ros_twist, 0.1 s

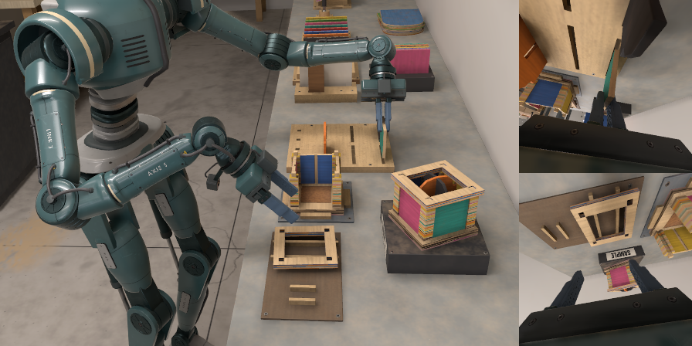R 553 -197 131, 63 28 -73, -40 92 0, 82. L 608 272 82, 22 -60 -77, 94 35 0, 7. Base. Camera 945 -1049 758, -41 76 -51, 90 44 -6

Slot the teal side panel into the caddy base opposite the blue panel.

right_twist: {linear: {x: 0.000, y: 0.000, z: 0.000}, angular: {x: 0.00, y: 0.00, z: 0.00}}
right_gripper: {position: 0.082}
left_twist: {linear: {x: -0.013, y: -0.078, z: 0.180}, angular: {x: 0.01, y: -0.01, z: 0.40}}
left_gripper: {position: 0.000}
cmd_vel: {linear: {x: 0.000, y: 0.000}, angular: {z: 0.00}}
